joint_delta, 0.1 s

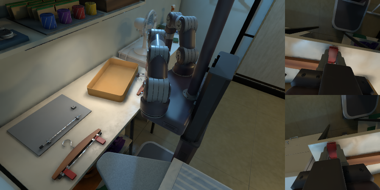R joints 44 29 57 92 15 0 121, 265 -385 833, 1 -1 -100, 1 100 -1, 27. L joints -60 58 15 90 0 17 -120, 265 -167 837, 0 0 -100, -1 100 0, 27. Torso joints 791. Base. Camera -137 708 1678, 33 -66 -67, -85 -51 8

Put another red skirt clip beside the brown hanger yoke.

R500500501499500500500473 L500506501496500497500473 B500500500
